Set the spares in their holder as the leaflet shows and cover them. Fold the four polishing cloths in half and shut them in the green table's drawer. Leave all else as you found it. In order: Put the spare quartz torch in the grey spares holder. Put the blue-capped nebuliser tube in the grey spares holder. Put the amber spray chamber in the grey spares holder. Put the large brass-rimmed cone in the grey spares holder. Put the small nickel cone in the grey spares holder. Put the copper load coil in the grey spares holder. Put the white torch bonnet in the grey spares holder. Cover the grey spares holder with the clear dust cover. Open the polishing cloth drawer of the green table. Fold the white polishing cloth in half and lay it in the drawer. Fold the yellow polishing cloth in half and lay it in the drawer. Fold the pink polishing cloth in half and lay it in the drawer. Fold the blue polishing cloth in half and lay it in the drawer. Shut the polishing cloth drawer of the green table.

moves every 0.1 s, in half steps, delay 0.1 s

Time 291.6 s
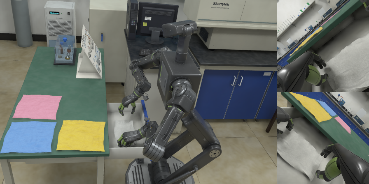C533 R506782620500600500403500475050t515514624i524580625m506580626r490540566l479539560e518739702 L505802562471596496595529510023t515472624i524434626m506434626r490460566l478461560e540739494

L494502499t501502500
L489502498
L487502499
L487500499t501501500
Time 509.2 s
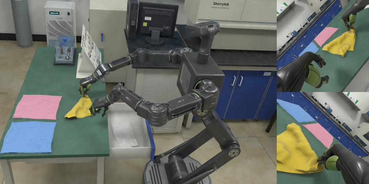C533 R432763640483598496405482476000t514542626i527548625m505551626r490543556l478542551e525713693 L465754574495600500599505484035t515478624i524428625m506428625r490460566l479461559e540697510

L476520533499508495500i500498500m500499500
L478516529499506495500
L482514527499506497500t501501500m500499500
L487510518501504498500
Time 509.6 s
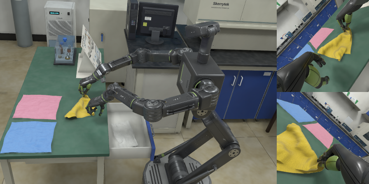C533 R432763640483598496405482476000t514542626i527548625m505551626r490543556l478542551e525713693 L459758581498600500598501479038t515480624i524426626m506426625r490460566l479461559e535699519

L491506511501502498500t500501500
L497502505
hold
hold
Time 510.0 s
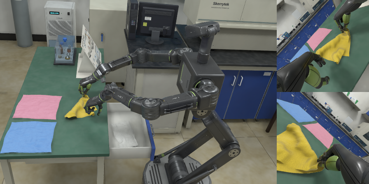C533 R432763640483598496405482476000t514542626i527548625m505551626r490543556l478542551e525713693 L456760584500600500597500477040t515480624i524426626m506426625r490460566l479461559e534700524

hold
hold
hold
L502496497
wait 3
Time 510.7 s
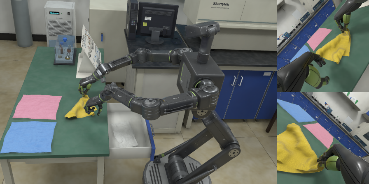C533 R432763640483598496405482476000t514542626i527548625m505551626r490543556l478542551e525713693 L456760584500600500597500477040t515481624i524426626m506426625r490460566l479461559e534700524

L502498504498500499500
L504498509499500497500t500499500i500501500
L505498515499500495500m500501500
L507500520498498492500
L507500527499498490500t500495499i500503499m500503499
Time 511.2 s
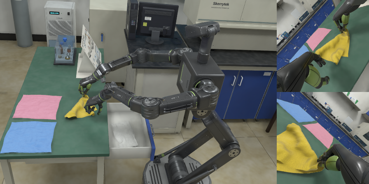C533 R432763640483598496405482476000t514542626i527548625m505551626r490543556l478542551e525713693 L457760586502600499597498477039t515480624i524426625m506426625r490460566l479461559e533700526

L507502527499498490500t500498500i500502500m500502500
L508504530497498489500t500494499i500504499m500503499
L508506530497498489500t500499501i500501501m500502501
L507510527499498490500t500494499i499503499m500503499
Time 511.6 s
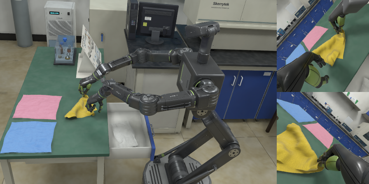C533 R432763640483598496405482476000t514542626i527548625m505551626r490543556l478542551e525713693 L458761592510599498597490478032t515476624i524429625m506429625r490460566l479461559e531700534

L507516523498498492500t500501501i500501501m500501501
L506522513499500495500t500496499i500503499m500502499e497508529
L504526505499500497500t500502501i500499501m500499501e497508521
L503526499i500499500m500500501
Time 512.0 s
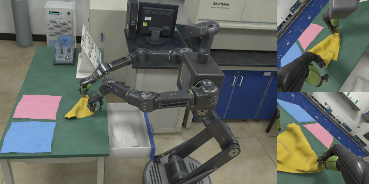C533 R432763640483598496405482476000t514542626i527548625m505551626r490543556l478542551e525712693 L459765598517599496596483479027t515474624i524432625m506431625r490460566l479461559e530701541

L503522499m500499501
L503514499t500501500
L503510499
hold
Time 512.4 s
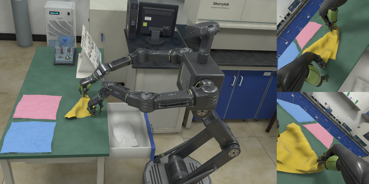C533 R432763640483598496405482476000t514542626i527548625m505551626r490543556l478542551e525713693 L459770598517598496596483479029t515475625i524431625m506430626r490460566l479461559e530704542

hold
hold
L502500497m500500499
hold
hold
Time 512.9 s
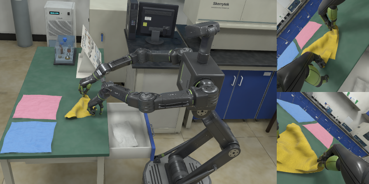C533 R432763640483598496405482476000t514542626i527548625m505551626r490543556l478542551e525713693 L459771598517599496596483479030t515475624i524431625m506431625r490460566l479461559e530704542

hold
Lm500500501
hold
L503498499
L503500499
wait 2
L504498498
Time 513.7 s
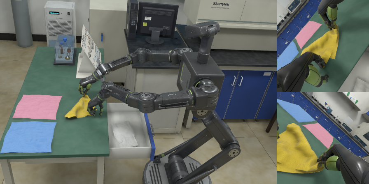C533 R432763640483598496405482476000t514542626i527548625m505551626r490543556l478542551e525713693 L459772598517598496596483480029t515475624i524431625m506431626r490460566l479461559e530705542

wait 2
L503498499
Lm500500499
hold
L499500497
L497500498
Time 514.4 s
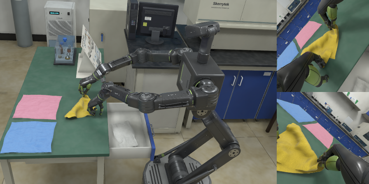C533 R432763640483598496405482476000t514542626i527548625m505551626r490543556l478542551e525713693 L459772598517599496596483480029t515475624i524431625m506431625r490460566l479461559e530705542

L494500499m500499501
L492500498
L493500496
L493500496
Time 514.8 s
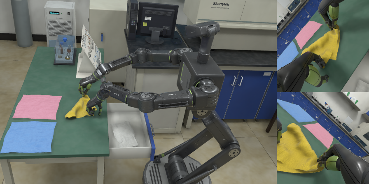C533 R432763640483598496405482476000t514542626i527548625m505551626r490543556l478542551e525713693 L457772598517599496596483479028t515475624i523432625m506431625r490460566l479461559e530705544

L493500496i500498501
L492500498i501497501
L492500498
L490500497i501495501m500498501
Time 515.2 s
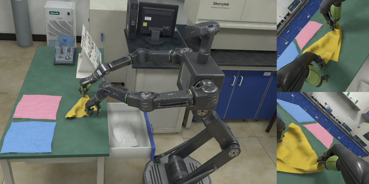C533 R432763640483598496405482476000t514542626i527548625m505551626r490543556l478542551e525713693 L455772597517599496596483479028t515475624i524434625m506432625r490460566l479461559e530706546

L490500497
L493502496i500494501
L493502496i500494501
L493502496
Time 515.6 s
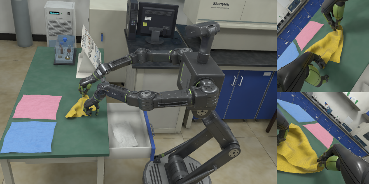C533 R432763640483598496405482476000t514542626i527548625m505551626r490543556l478542551e525713693 L453772597517599496596483479028t515475624i524433625m506432625r490460566l479461559e530706549

L490502497i500493501m500497501
L490502497
L493502496
L493502496i501493501
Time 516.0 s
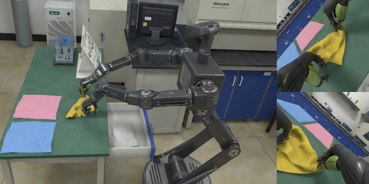C533 R432763640483598496405482476000t514542626i527548625m505551626r490543556l478542551e525713693 L451772597517599496596483479028t515475624i523432625m506431625r490460566l479461559e530706553

L493502496i501493501
L493502496
L495502497i501493501
L499502497i501493501m501497500
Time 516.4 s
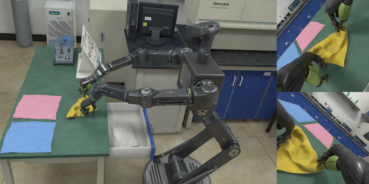C533 R432763640483598496405482476000t514542626i527548625m505551626r490543556l478542551e525713693 L449772597516599496596483479029t515475624i524432625m506431625r490460566l479461559e530706556

hold
Li501492501
hold
Lm500499501
L504496498
L505492499i500492502
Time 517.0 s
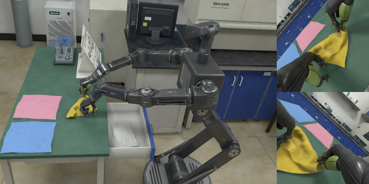C533 R432763640483598496405482476000t514542626i527548625m505551626r490543556l478542551e525713693 L448772597516599496596483479030t515475624i524431625m507429625r490460566l479461559e530706558

L506486497501500503500m499500500
L509476496501500505500i500498501m499502500
L510472492503500511500i500504499m500502499
L509472484504502516500i500506498
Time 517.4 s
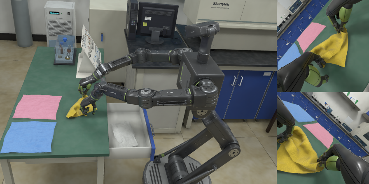C533 R432764640483598496405482476000t514542626i527548625m505551626r490543556l478542551e525713693 L449769597515599497597485479034t515475624i524424627m506429626r490460566l479461559e530705552

L508478479507506520500i500505499
L506484478509510519500i500503500
R503498499 L505490475508512518500
L505492475508514518500
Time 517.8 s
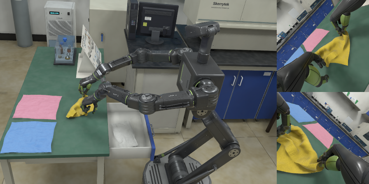C533 R432763640483598496405482476000t514542626i527548625m505551626r490543556l478542551e525713693 L449765593501600501597499475030t515475624i524430626m507431625r490460566l479461559e531704537

L503492474509516517500
L502492473509516517500
L500494472507516516500
L500496472507516516500e513506466
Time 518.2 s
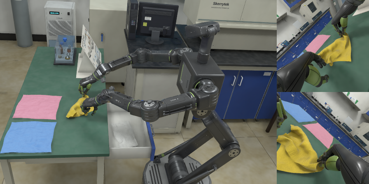C533 R432763640483598496405482476000t514542626i527548625m505551626r490543556l478542551e525713693 L449764588488599507593514465030t515475624i524431626m507431625r490460566l479461559e534706526

L498496471509518517500
L498498471509518517500
L497500473508518514500
L497498473508518514500
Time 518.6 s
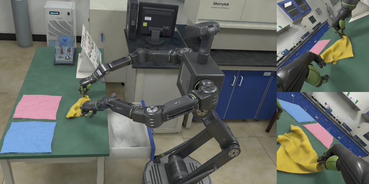C533 R432763640483598496405482476000t514542626i527548625m505551626r490543556l478542551e525713693 L447764582478596515585527454030t515475624i524431626m507431625r490460566l479461559e538708518

L499498474507516516500
L498498476505514515500
L497498482504512509500
L499498486503510506500
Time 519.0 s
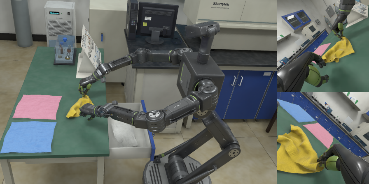C533 R432763640483598496405482476000t514542626i527548625m505551626r490543556l478542551e525713693 L446764577470592523575538446030t515475624i524431626m507431625r490460566l479461559e541711513

L502498492501506505500
hold
L502496501
hold
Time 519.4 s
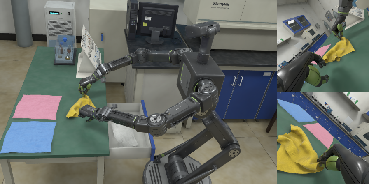C533 R432763640483598496405482476000t514542626i527548625m505551626r490543556l478542551e525713693 L445764575468591526571542443030t515475624i524431626m507431625r490460566l479461559e542715513

hold
hold
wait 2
L503496502
hold
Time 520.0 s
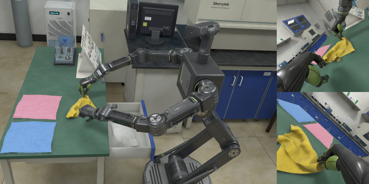C533 R432763640483598496405482476000t514542626i527548625m505551626r490543556l478542551e525713693 L445764575468591526571541443030t515475624i524431626m507431625r490460566l479461559e542715513

L504496500
hold
hold
R505496503501500498500t504534485i492486494 L505496499500498500500
